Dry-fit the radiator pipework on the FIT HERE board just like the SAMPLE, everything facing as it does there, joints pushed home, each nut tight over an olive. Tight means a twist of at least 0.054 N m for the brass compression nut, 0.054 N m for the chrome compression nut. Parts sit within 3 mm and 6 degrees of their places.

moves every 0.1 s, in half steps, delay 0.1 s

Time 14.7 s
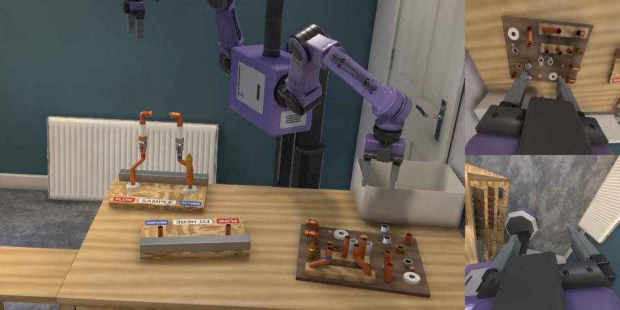C525 R409621786500600500452500588094e490575766 L606668565499600501403499523058e561591631

L586618437497488498500
L586620437497490498500
L582620439498490499500
L578618445498492499500
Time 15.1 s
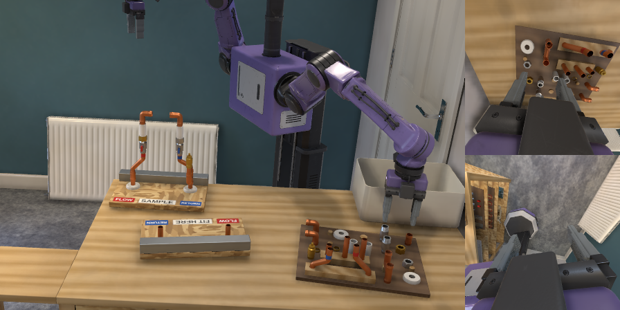C525 R409621786500600500452500588094e490575766 L618685556500600501402500518058e570602622

L562598456
L545576469
L523542482
L510518493
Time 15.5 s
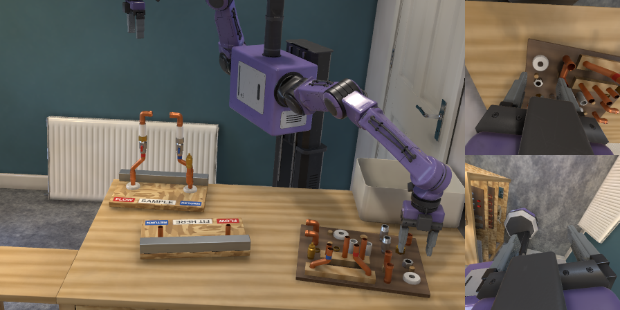C525 R409620785500600500452500588094e490575766 L628701549500600501401500515058e583620616

L502504497
hold
hold
hold
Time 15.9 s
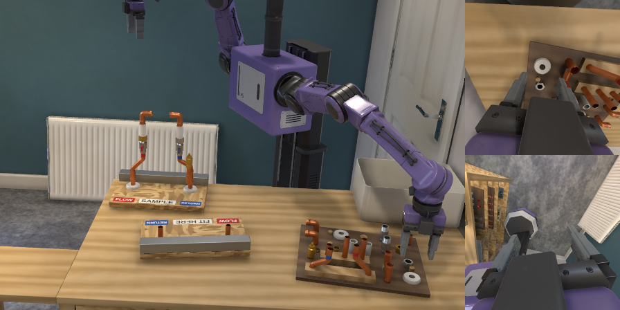C525 R409621786500600500452500588094e490575766 L629702548500600500401500515058e585623616

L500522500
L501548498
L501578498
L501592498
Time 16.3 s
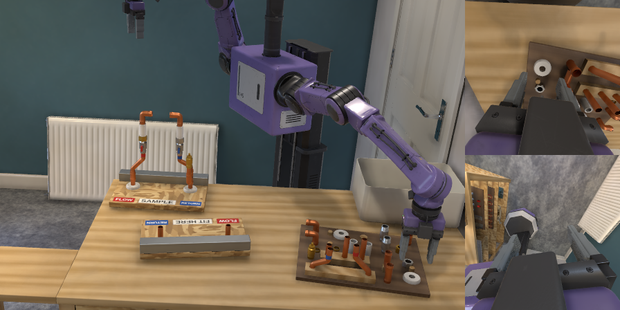C525 R409621786500600500452500588094e490575766 L629706548500600500401500515058e585625616

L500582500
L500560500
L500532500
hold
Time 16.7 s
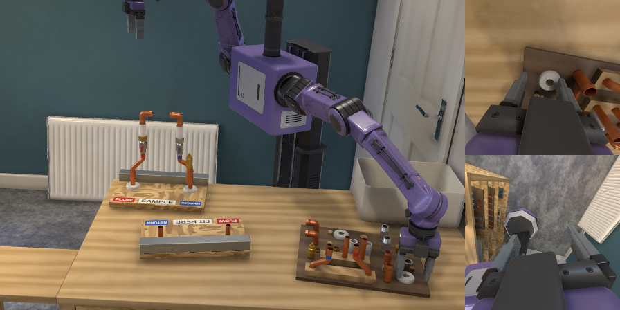C525 R409621786500600500452500588094e490575766 L629718548501600500401500515058e588633615

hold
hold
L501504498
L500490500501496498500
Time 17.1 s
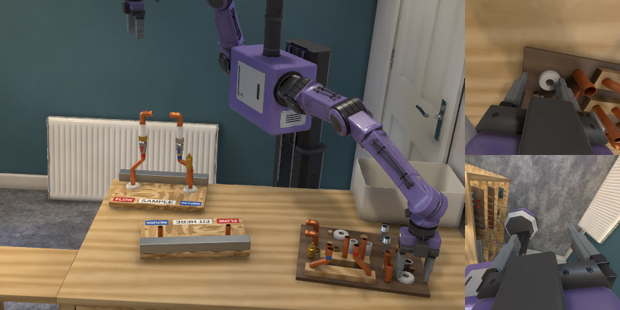C525 R409621786500600500452500588094e490575766 L629718548500600500401500515058e589634615

L500470500501486498500
L498452499498470499500
L497450500498440499500
L495464504500412500500
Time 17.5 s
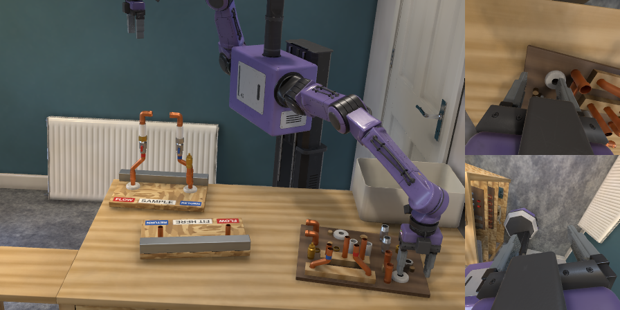C525 R409621785500600500452500588094e490575766 L629714548500600500400500506058e587631615

L495482504500392500500
L496492502502384501500
L496496499500382500500
L494494501500380500500
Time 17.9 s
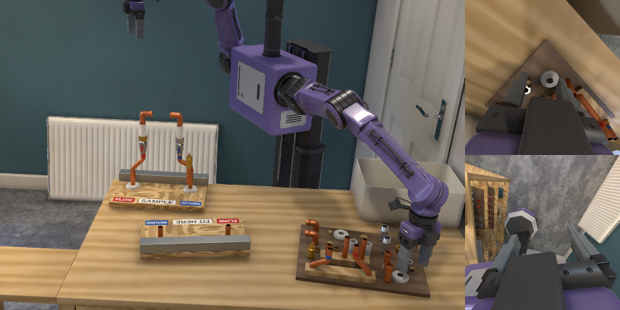C525 R409621785500600500452500588094e490575766 L628711548500600500414500449058e585628615

L493494502500380500500
L492496504500380500500
L490498503500382500500
L490500500500388500500
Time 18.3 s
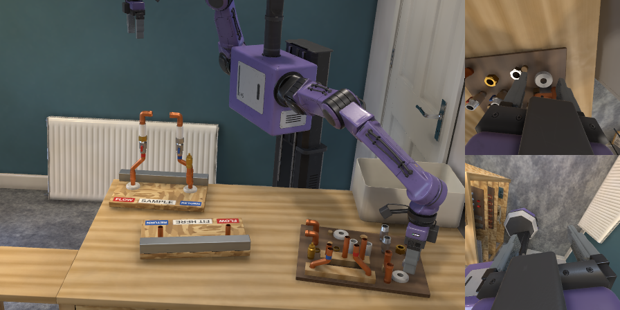C525 R409621786500600500452500588094e490575766 L627710548500600500473500404058e582627614

L490500500500408500500
L492502501500432500500e485504496
L495500504500460500500
hold
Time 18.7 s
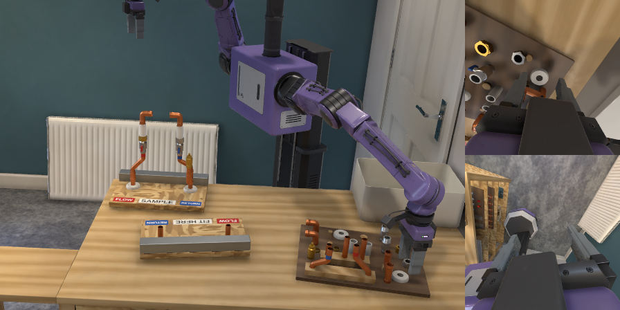C525 R409621786500600500452500588094e490575766 L625710549500600500518500402058e580627613

hold
L500500500
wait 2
L497482500500510500500
L494464501500522500500
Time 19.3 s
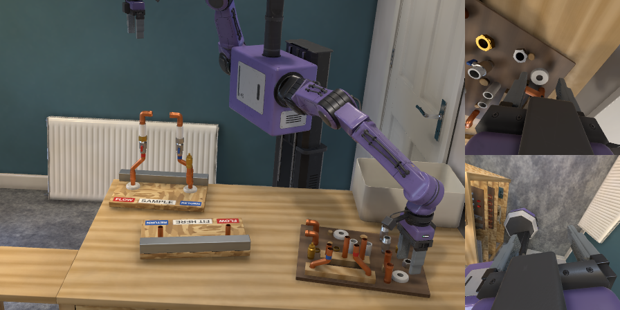C525 R409621786500600500452500588094e490575766 L625710549500600500520500402058e579627613

L484454501499530502500
L476458505500530500500
L479472505500520500500
hold
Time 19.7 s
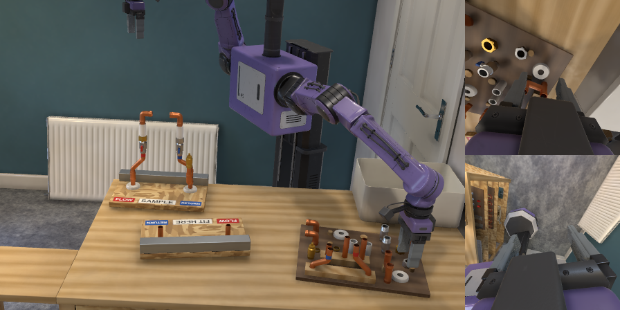C525 R409621786500600500452500588094e490575766 L623703549500600500505500400058e576622614

hold
hold
L500500500
hold
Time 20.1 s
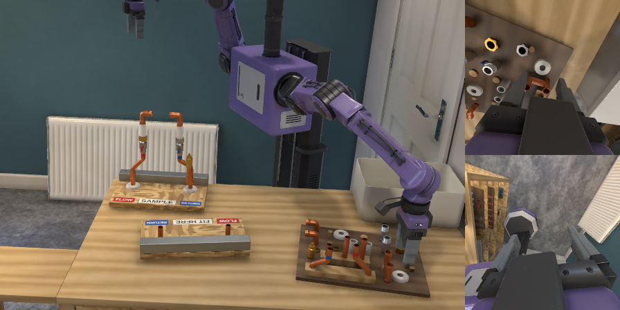C525 R409621786500600500452500588094e490575766 L622702549500600500503500400058e575621614

L498512499
L500534500
L500562500
L500584500
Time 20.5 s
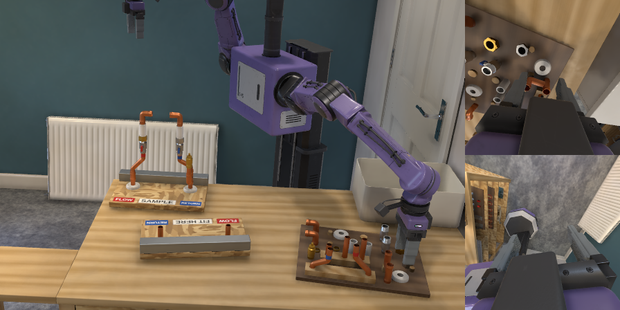C525 R409621786500600500452500588094e490575766 L622704549500600500503500400058e576622614

L500586500
L500570500
L501544498
hold
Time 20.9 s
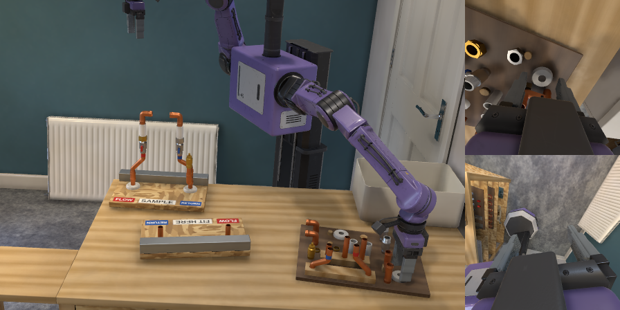C525 R409621785500600500452500588094e490575766 L622717549500600501503501400058e578629613

hold
hold
hold
L500500500500500500460
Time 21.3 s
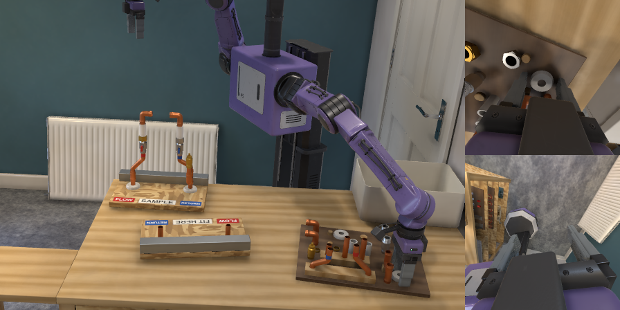C525 R409621786500600500452500588094e490575766 L622720549500600500503500400058e579631613

L499500502500500500460
L499500502500500500460
L500498503500500500490
L500488500500502500490
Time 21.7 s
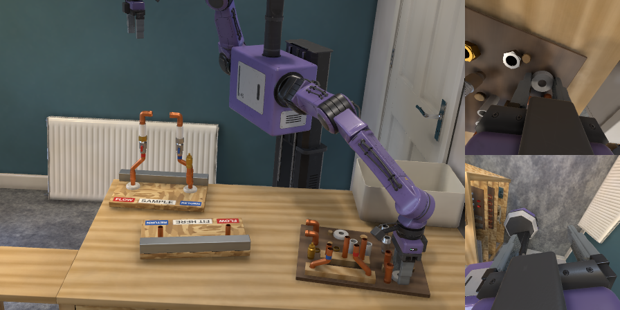C525 R409621786500600500452500588094e490575766 L622720549500600500503500400043e579631613

L500470500500506500490
L496436499500512500500
L493396500500520500500
L483364500500526500500
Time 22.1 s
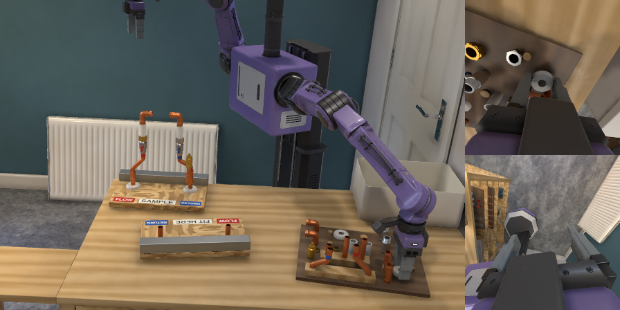C525 R409621785500600500452500588094e490576766 L621712549500600500497500400043e577625613

L473346500500532500500e461420519
L456346502500536500500
L436352502502540501500
L410374508502542501500
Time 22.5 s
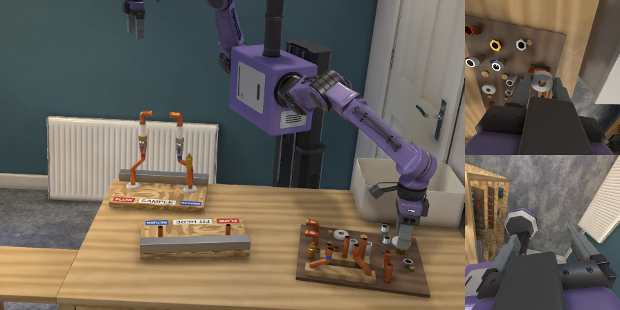C525 R409621786500600500452500588094e490575766 L617690549500600499481499402043e572615616

L383398513503544500500
L361430519503546500500
L347460526503548500500e399446545
L342488532502550501500e397458548
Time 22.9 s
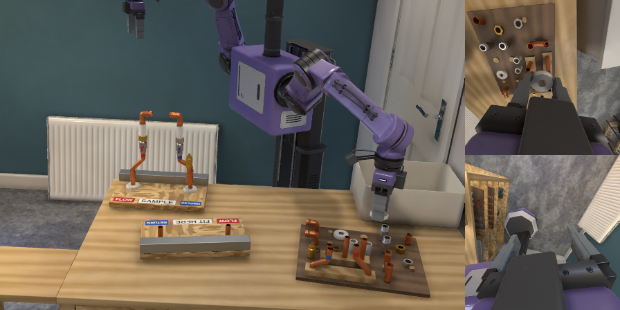C525 R409621786500600500452500588094e490575766 L595673551500600500454500411043e557600624

L340510538502550501500
L342528542502550501500
L344538546502548501500
L349548550502548501500
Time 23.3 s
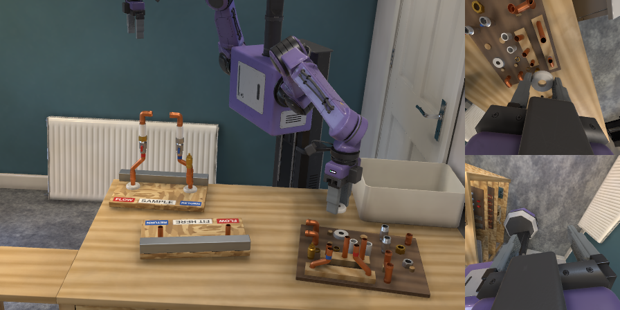C525 R409621786500600500452500588094e490575766 L570676557500600499432500427043e541595632

L351552554502546501500
L354556556502544501500e426502550
L357560556500542500500
L358562557500540500500
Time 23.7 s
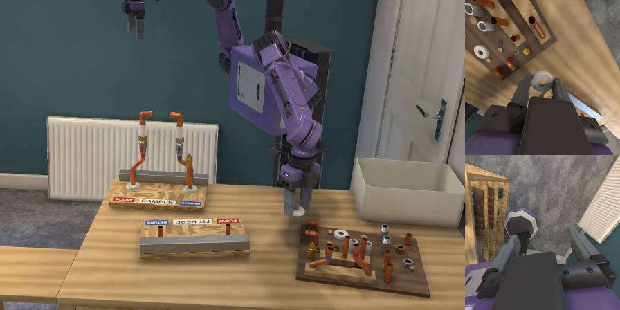C525 R409621786500600500452500588094e490575766 L548683565500600500417500444043e532594638

L361566557500538500500
L363566558502534501500
L366566557502528501500e444526536
L380558548502520501500e449528532
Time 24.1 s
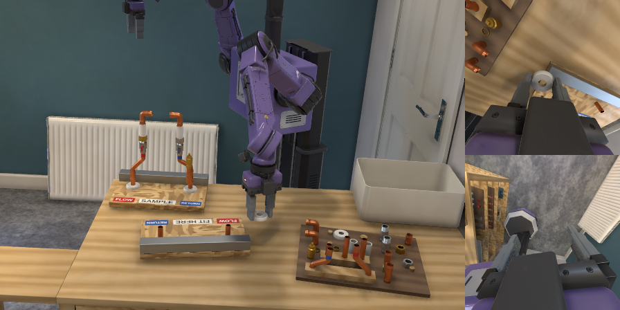C525 R409621786500600500452500588094e490575766 L525694574500600500407500463043e521597645

L403546537500512500500
L436530522
L466514512
hold
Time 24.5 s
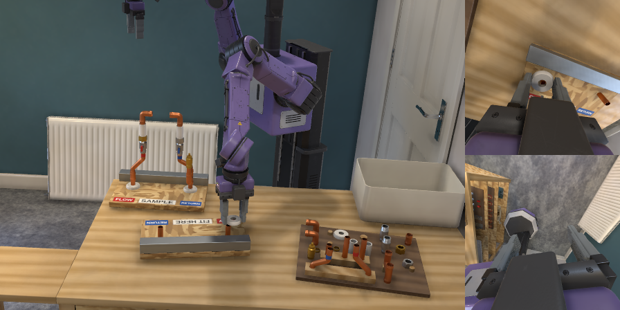C525 R409621786500600500452500588094e490575766 L509702580501600500405501470043e513601650

L497500500
hold
hold
L494506518
L488514533
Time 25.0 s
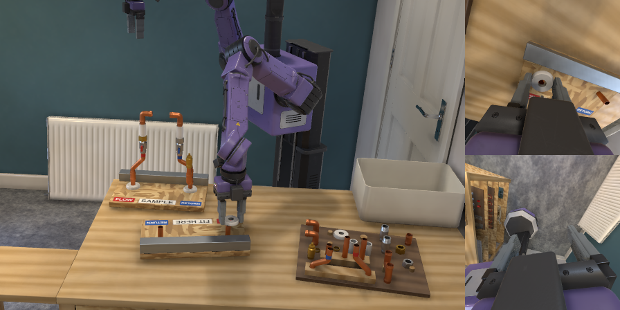C525 R409621786500600500452500588094e490575766 L509702580500600500405500470043e513601650

L487520535
L492524521
L497526508
L500530500502500501500
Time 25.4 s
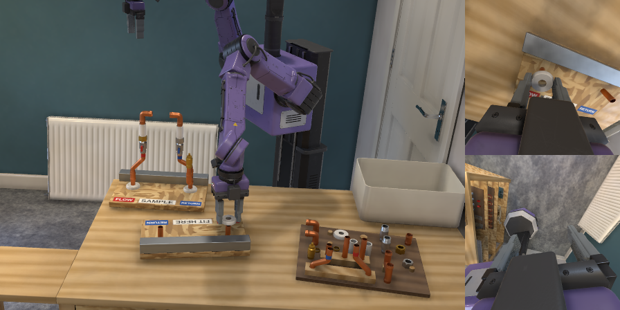C525 R409621786500600500452500588094e490575766 L507704584500600500405500470043e511601653

L501538498
L500546500
L499552502e489532484
L500552500
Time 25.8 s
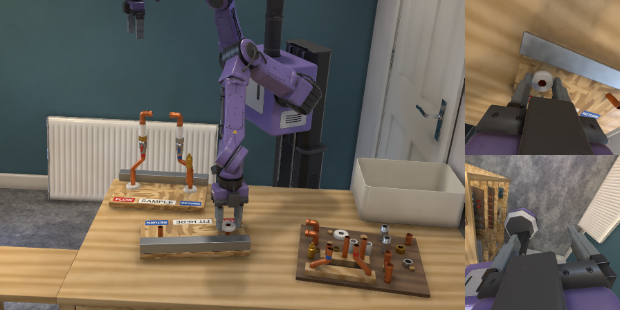C525 R409621786500600500452500588094e490575766 L507711584500600501405500470043e511605650

L500538500
hold
hold
hold
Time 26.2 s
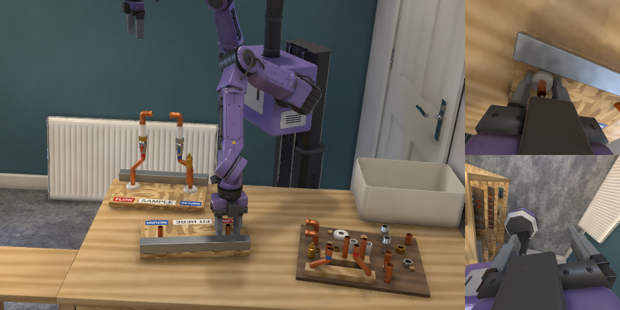C525 R409621785500600500452500588094e490576766 L507717584500600501405500470043e510608648

hold
L500500500
L500500500500500500515
hold
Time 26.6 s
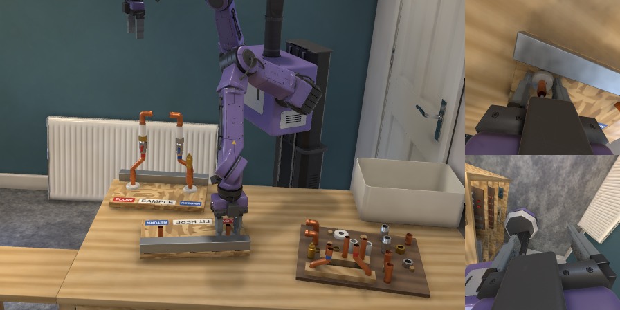C525 R409621786500600500452500588094e490576766 L507717584500600500405500470043e510608648

L500500500
hold
L500494500
L500482500
L500458500
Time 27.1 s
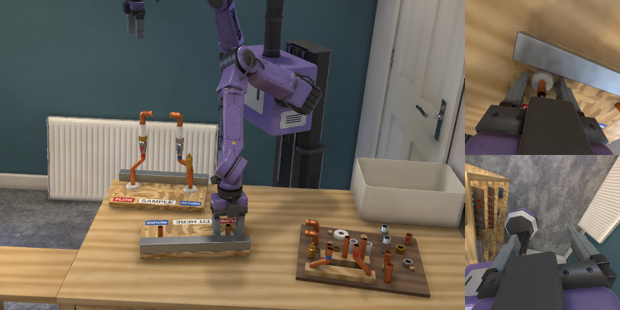C525 R409621786500600500452500588094e490576766 L507717584500600500405500470058e510608648

L500428500
L509398502500498500500
L520376503500492500500e521438545
L551376508500482500500
